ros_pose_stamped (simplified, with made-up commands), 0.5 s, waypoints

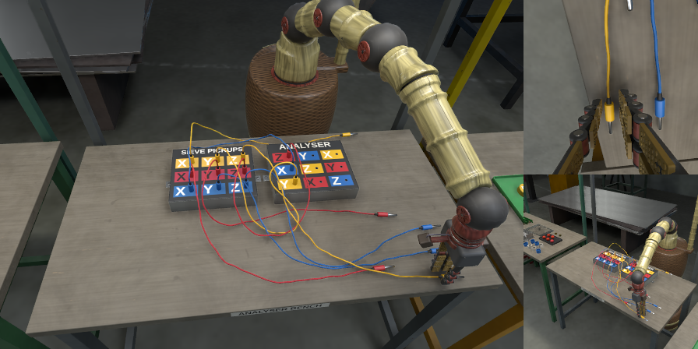R 838 251 27, 2 18 -98, -99 10 0, 24. Base. Camera 1162 -269 809, -66 10 -75, 11 99 3
pose: {position: {x: 0.8384, y: 0.2511, z: 0.0274}, orientation: {x: -0.667, y: 0.740, z: 0.060, w: 0.065}}
gripper: {position: 0.0239}
base: {forward: 0.0000, left: 0.0000, turn_left: 0.000}

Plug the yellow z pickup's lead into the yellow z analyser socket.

pose: {position: {x: 0.8376, y: 0.2519, z: 0.0198}, orientation: {x: -0.667, y: 0.740, z: 0.059, w: 0.066}}
gripper: {position: 0.0000}
base: {forward: 0.0000, left: 0.0002, turn_left: 0.000}
